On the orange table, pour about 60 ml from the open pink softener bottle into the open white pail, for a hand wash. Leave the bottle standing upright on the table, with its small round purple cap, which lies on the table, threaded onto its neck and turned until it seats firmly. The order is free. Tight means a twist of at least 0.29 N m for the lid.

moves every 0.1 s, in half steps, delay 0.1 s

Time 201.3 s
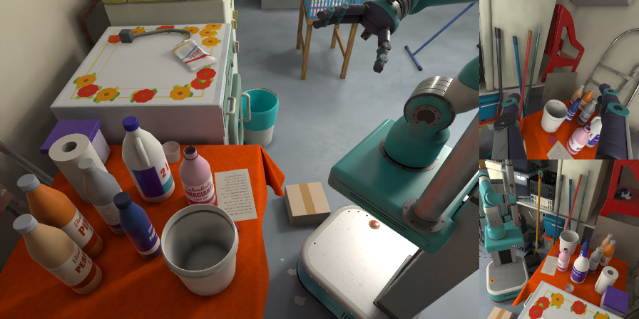C548 R541563369431507428431463562106t500437622i510562623m490562623e632549370

hold
R488504508496500500500
R471510519492502499500
R448522534485504499500
R431536546481506499500
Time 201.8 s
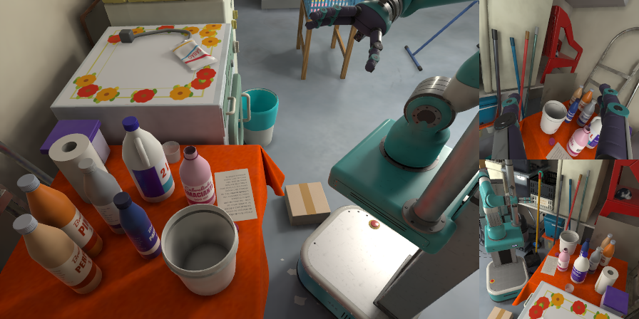C548 R537565371431504428431466564106t500437622i510562623m490562623e629547372

R420552553480508497500
R420564553482512495500
R425574550483514494500
R430584548486516492500
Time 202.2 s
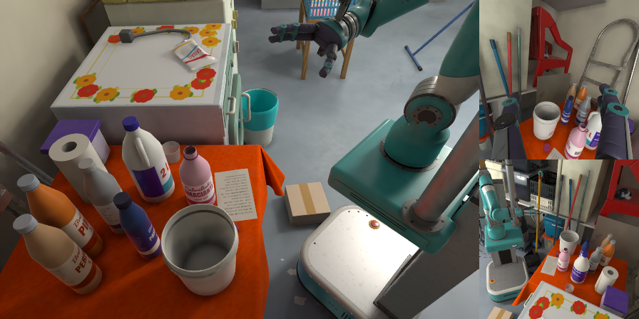C548 R521576382427496432435477572106t500437622i510562623m490562623e610541387

R438592545489518489500
R445598537492518488500
R454602531494516487500
R461606530495516485500
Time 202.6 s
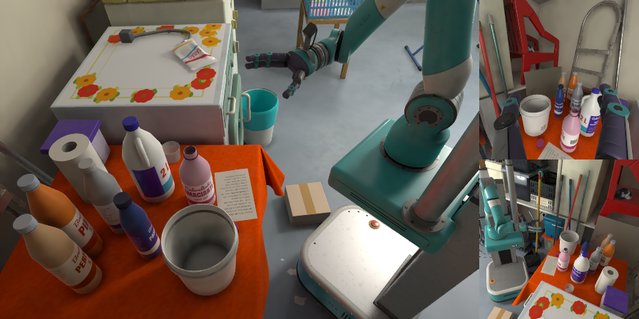C548 R508596391419496442442488581106t500437622i510562623m490562623e589544401

R471610525498516484500
R478614519498516482500
R485616516501516481500
R493616512503514480500
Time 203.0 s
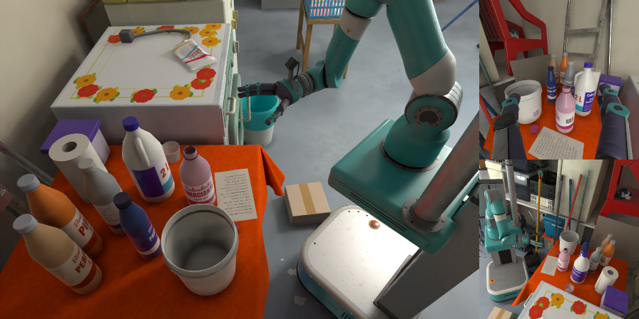C548 R502619396413504451451496587106t500437622i510562623m490562623e571553412

R495616507506512479500
R494616500505510481500
R475608488504508484500
R449596476502504490500
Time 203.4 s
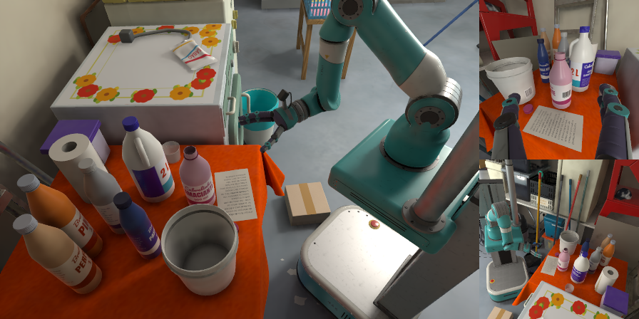C548 R501644397411518458457500590106t500437622i510562623m490562623e557566419

R435584469
R434572466
R444556472
R457540477
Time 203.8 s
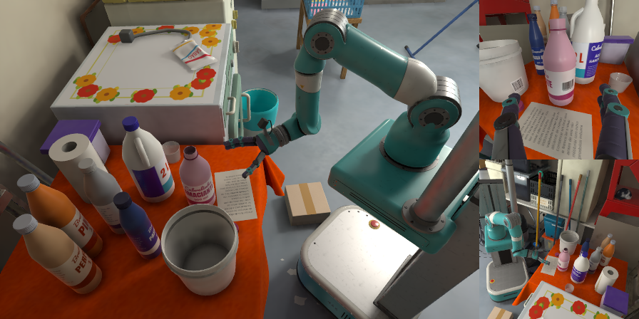C548 R488661391411520459458500591106t500437622i510562623m490562623e543582414

R473524487
hold
hold
hold
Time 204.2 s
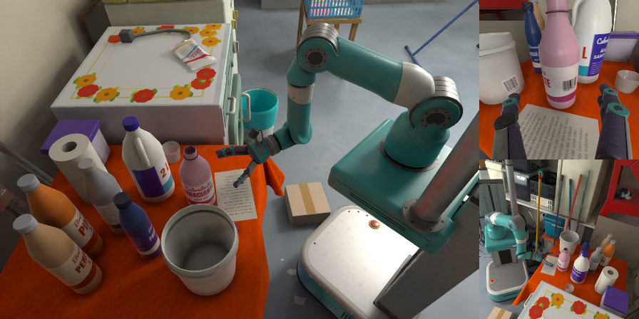C548 R483666389411520459458500591106t500437622i510562623m490562623e539589411

hold
hold
hold
R481504493
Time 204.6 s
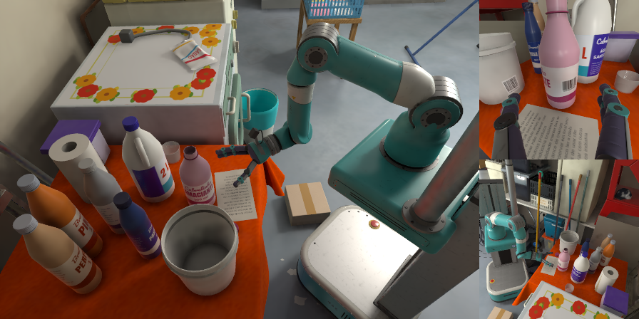C548 R483666389411521459458500591106t500437622i510562623m490562623e539588411

R462510483502500501500
R442514473
R430516469t500504500i500496500m500496500
R427516468t500504501i500497501m500497501
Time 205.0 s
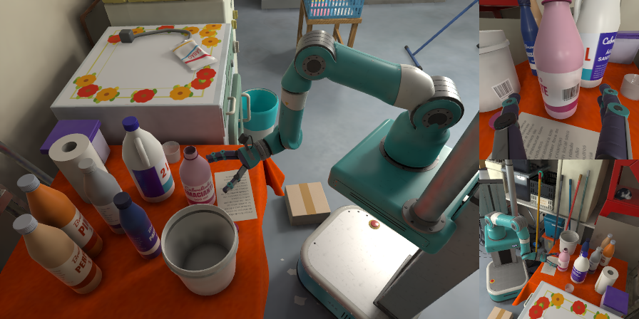C548 R474668385411520459458500591106t500437622i510562623m490562623e537591407

R432514470t500512504i500491503m500491503
R447510477t500502500i500499500m500499500
R462508483t500511502i500491502m500491502
R480504490t500497497i500502498m500502498
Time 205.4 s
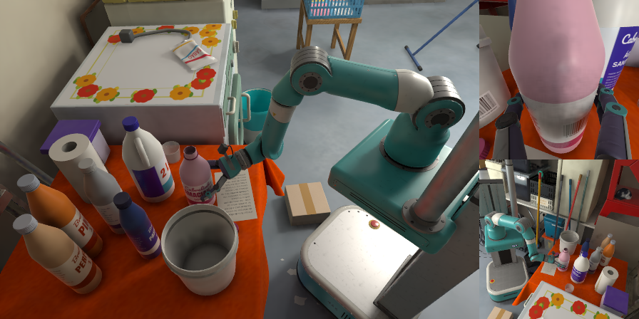C548 R461671380411520459458500591098t500444624i510556625m490556625e534597400

Rt500503500i500498500m500498500
Rt500513501i500490501m500490501
Rt500501499i500500499m500500499
Rt500500498i500500498m500500498
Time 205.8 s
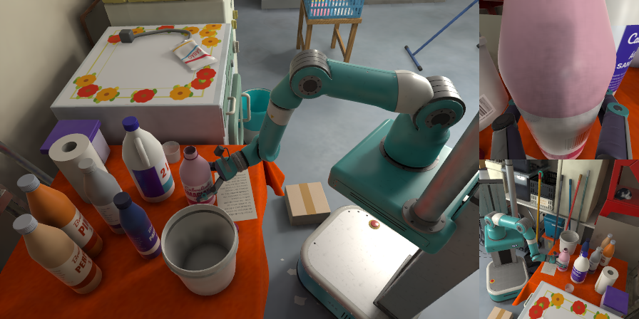C548 R459671379411521459458500591084t500452625i510550625m490550625e533598399

Rt500497498i500502498m500502498
Rt500500499i500499499m500499499
Rt500503499i500496499m500496499
Rt500504500i500496500m500496500
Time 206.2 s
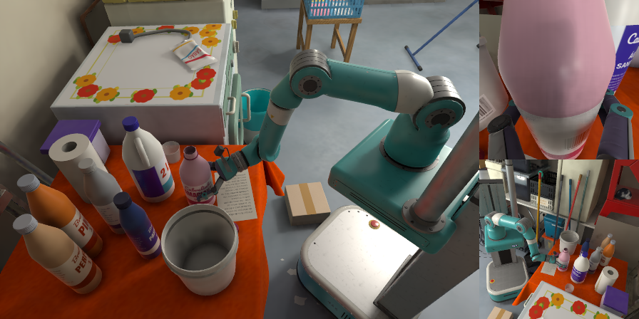C548 R459671379411521459458500591086t500450623i510551623m490551623e533598399

Rt500503500i500496500m500496500
Rt500502500i500495500m500495500
hold
Rt500502500i500495500m500495500
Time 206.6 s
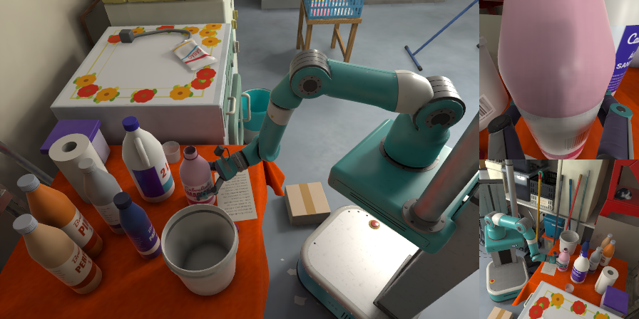C548 R459671379411521459458500591078t500454622i510546623m490546623e533598399

Rt500499500i500499500m500499500
R500500500t500509501i500492501m500492501
Rt500520499i500485500m500485500
Rt500528497i500479499m500479499
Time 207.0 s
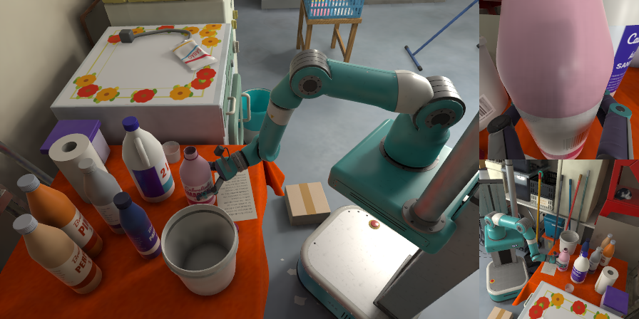C548 R459671379411521459458500591075t500454623i510543623m490544623e533598399

hold
Rt500527497i500477498m500477498
Rt500525497
Rm500476498
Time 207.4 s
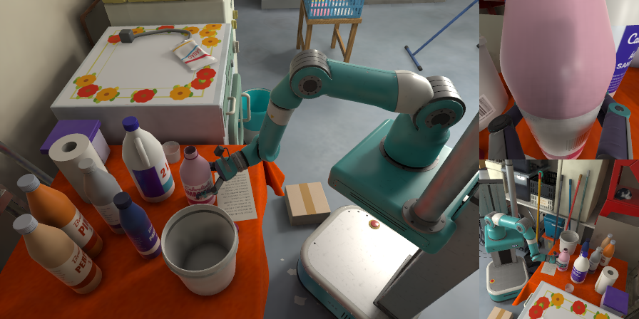C548 R459671379411521459458499591070t500458622i510542623m490543623e533598399

Rm500477498
R500498500
R502486501
R505468504
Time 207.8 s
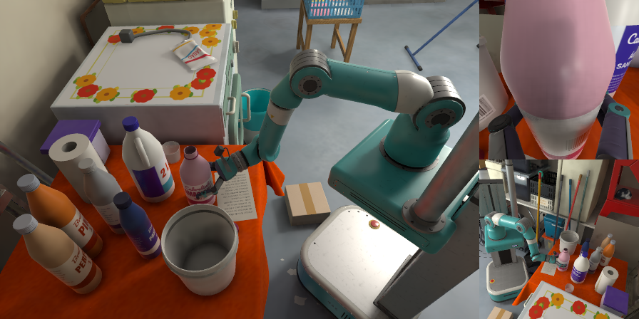C548 R459671379411521459458499591070t500458622i510542623m490543623e533598399

R510444506
R516426504
R531416493495494496500
R547416479488488491500
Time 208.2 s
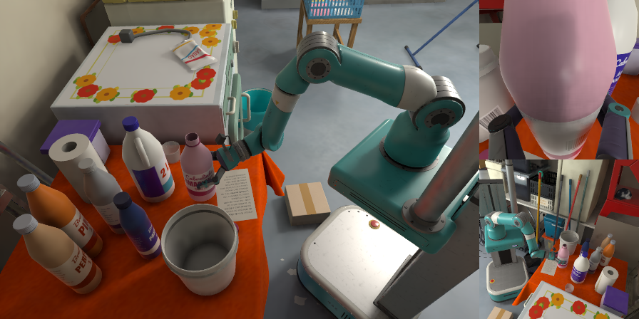C548 R462659379411521459458500591070t500458622i510542623m490543623e537588399

R559430463482484485500
R567446453477480481500
R572456446476478480500
R574458447475476482500
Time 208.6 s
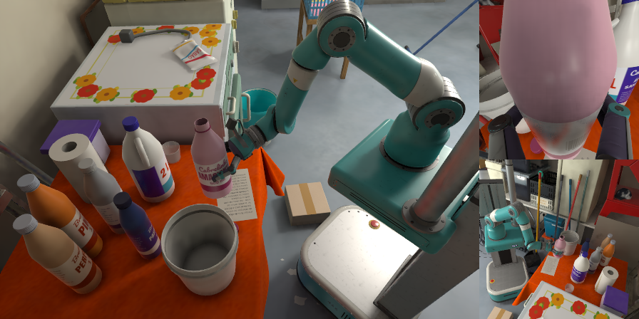C548 R475645371419524446449517584070t500458622i510542623m490543623e545572399

R573458444475476482500
R573458444476476480500
R573456444476476480500
R572458446476476480500
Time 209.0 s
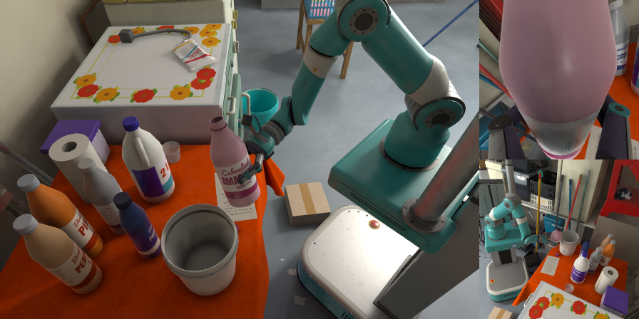C548 R490636359432523430440538571070t500458622i510542623m490543623e553563397

R572458446476476480500
R569462443476478480500
R551470434476478478500
R529482423477478476500
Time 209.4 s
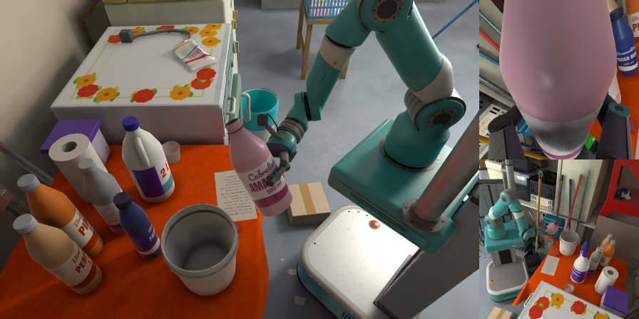C548 R505628348447519418438557553070t500458622i510542623m490543623e559557394

R504496412480478475500
R489508401482480474500
R479512398483482472500
R479512400484482470500
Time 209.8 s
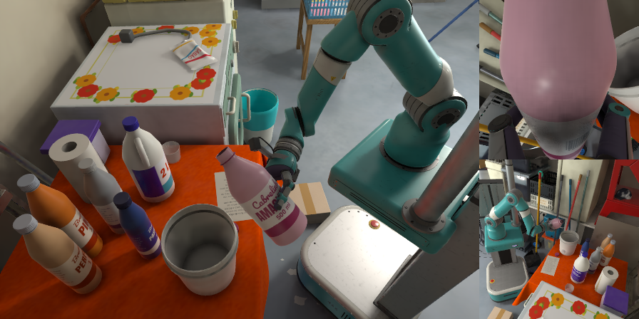C548 R505628328463515408443575535070t500458622i510542623m490543623e556559386

R483510416484486470500
R489508434484490468500
R495504457482494468500
R500502477482496468500
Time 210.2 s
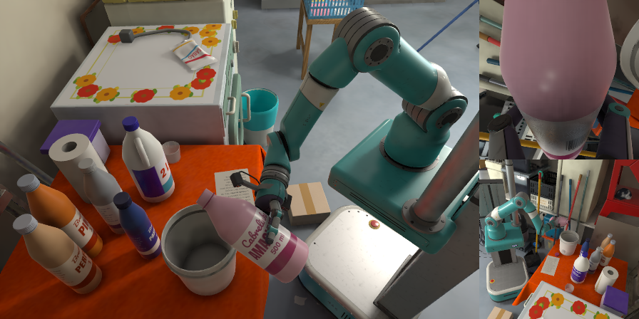C548 R502630312475510404459589520070t500458622i510542623m490543623e551567376

R502500490483500466500
R504498495485500466500
R505498498485500466500
R504498500485500466500
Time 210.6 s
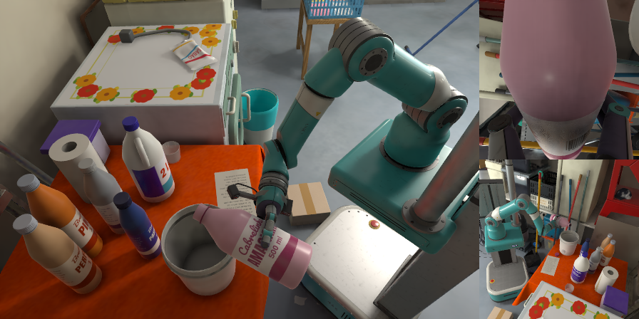C548 R503629309477504403482598509070t500458622i510542623m490543623e548570374

R503498499485500471500
R503498499490500477500
R502498501494500483500
R502498501495500490500
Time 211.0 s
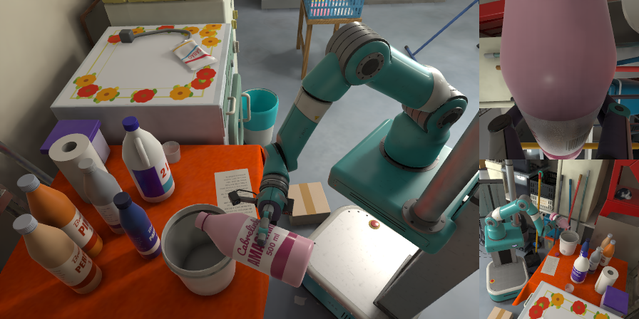C548 R503629309478500403501600500070t500458622i510542623m490543623e547572374

R502498501498500495500t500527496i500476497m500476497
hold
hold
hold
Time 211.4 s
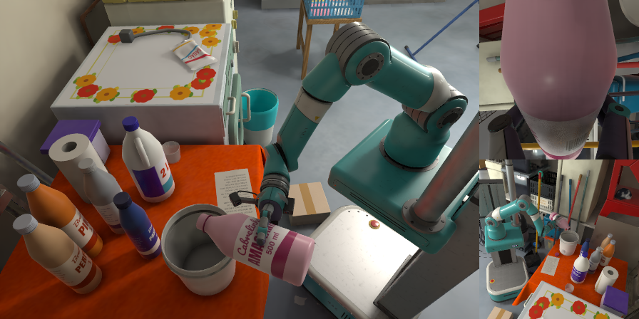C548 R503629309478499403505600498069t500459622i510542623m490543623e547572374

hold
hold
hold
hold
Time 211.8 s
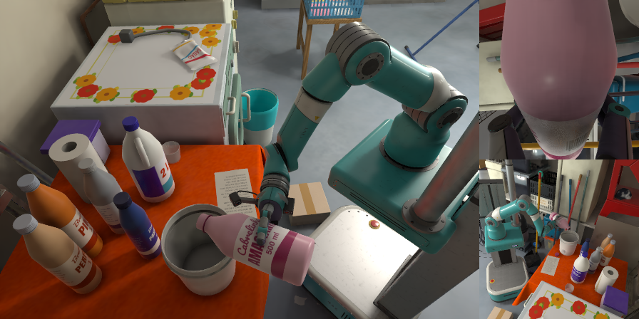C548 R503629309478499403505600498069t500459622i510542623m490543623e547572374

hold
hold
hold
hold
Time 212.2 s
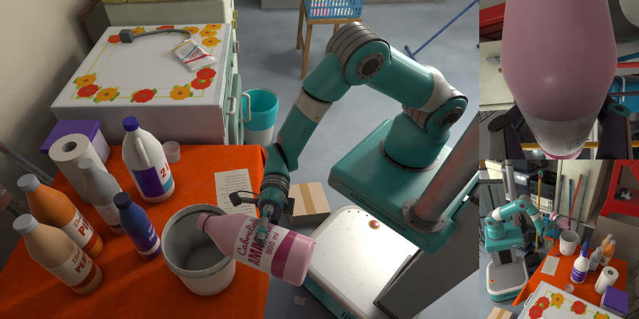C548 R503629309478499403505600498069t500459622i510542623m490543623e547572374

hold
hold
hold
hold
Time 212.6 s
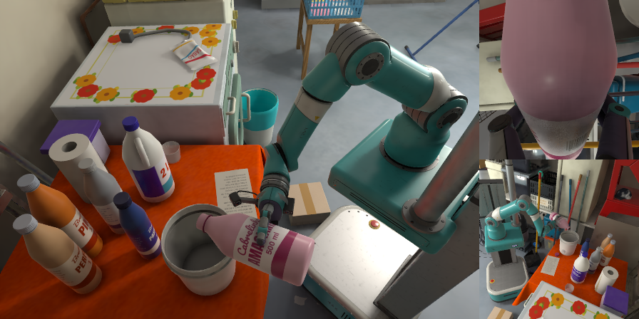C548 R503629309478499403505600498069t500459622i510542623m490543623e547572374

R495484502494500487500
R492470503490500477500
R495474502492500482500
hold
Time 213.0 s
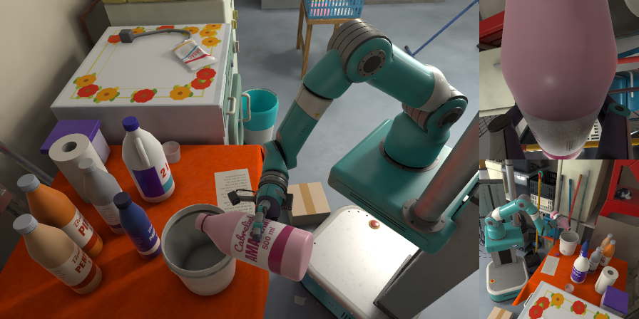C548 R502625310477497403515599494069t500459622i510542623m490543623e548571374

hold
hold
hold
hold
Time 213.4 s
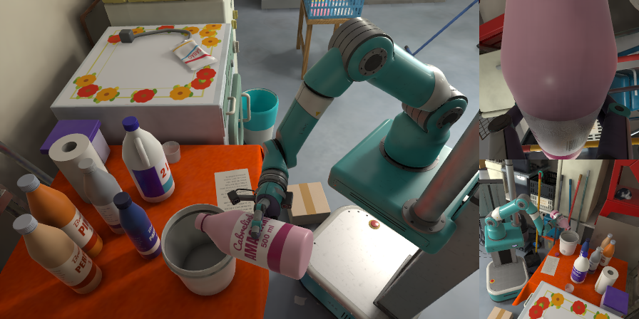C548 R502625309477497403516598493069t500459622i510542623m490543623e548570374

hold
hold
hold
hold
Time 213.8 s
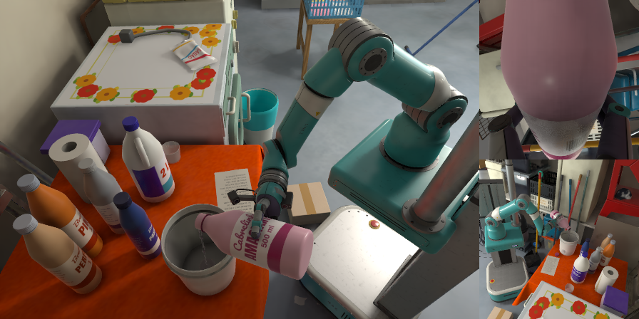C548 R502625309477497403516598493069t500459622i510542623m490543623e548570374

hold
hold
hold
hold
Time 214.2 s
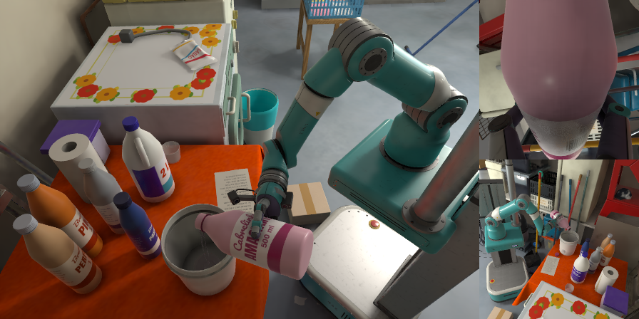C548 R502625309477497403516598493069t500459622i510542623m490543623e548570374

hold
hold
hold
hold
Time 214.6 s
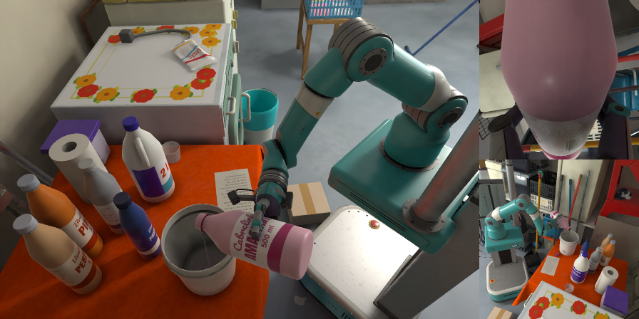C548 R502625309477497403516598493069t500459622i510542623m490543623e548570374

hold
hold
hold
hold
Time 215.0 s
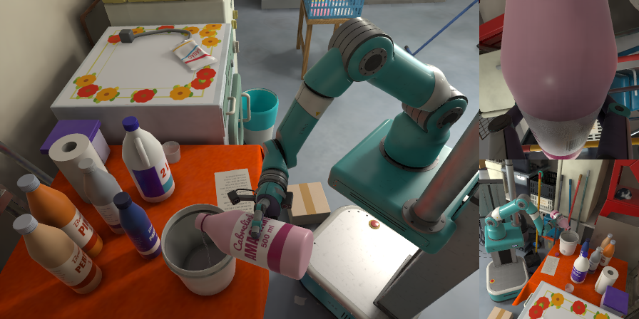C548 R502625309477497403516598493069t500459622i510542623m490543623e548570374

hold
hold
hold
hold
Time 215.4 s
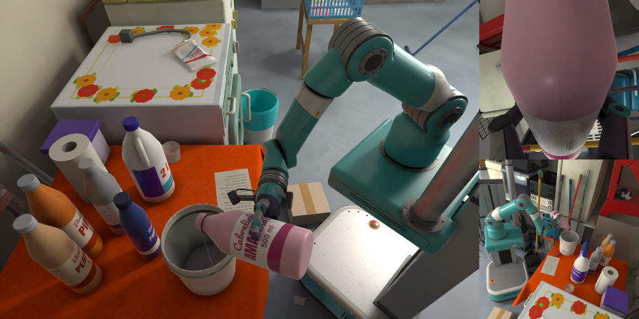C548 R502625309477497403516598493069t500459622i510542623m490543623e548570374

hold
hold
hold
hold
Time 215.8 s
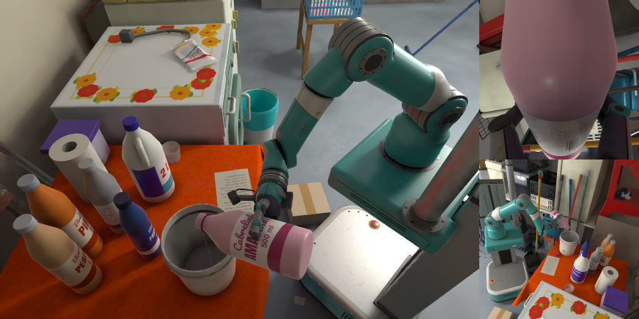C548 R502625309477497403516598493069t500459622i510542623m490543623e548570374

hold
hold
hold
R494482504494500487500
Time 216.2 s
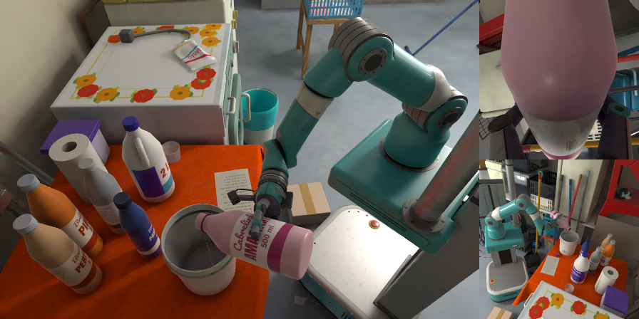C548 R502625309477497403516598493069t500459622i510542623m490543623e548570374

R490470505488500476500
R492476503490500481500
R497490501497500492500
hold
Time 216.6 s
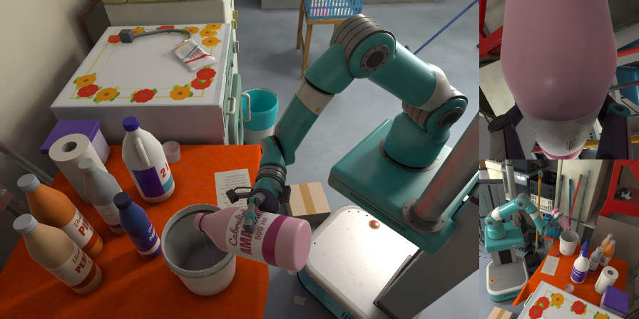C548 R501621310477494403527595487069t500459622i510542623m490543623e549569375

R502502501501500503500
R507516498507500516500
R510532495513500527500
R512540496515500534500
